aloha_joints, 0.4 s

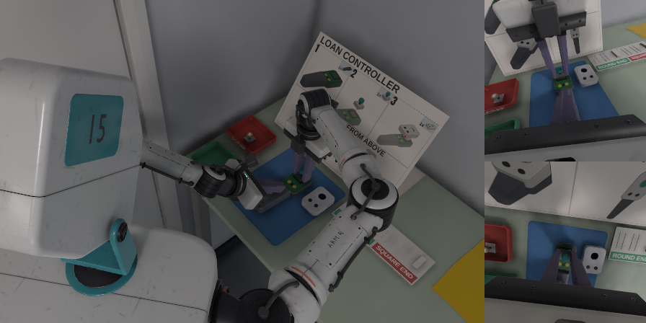R joints 88 36 -95 64 -89 84 -111, 586 -284 43, 0 0 -100, -66 -75 0, 25. L joints 97 -9 -123 82 38 -30 86, 526 -228 46, 51 -59 -63, -76 -65 -1, 0. Torso joints 294. Base. Camera -206 -247 1051, 62 10 -78, 17 -98 1
[1.688, -0.153, -2.139, 1.426, 0.657, -0.518, 1.504, 0.00, 1.544, 0.624, -1.654, 1.111, -1.548, 1.472, -1.929, 0.19, 0.294, 0.000, 0.000, 0.000]

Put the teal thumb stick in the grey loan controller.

[1.686, -0.164, -2.152, 1.412, 0.682, -0.507, 1.493, 0.00, 1.519, 0.615, -1.658, 1.091, -1.554, 1.449, -1.940, 0.00, 0.293, 0.000, 0.000, 0.000]
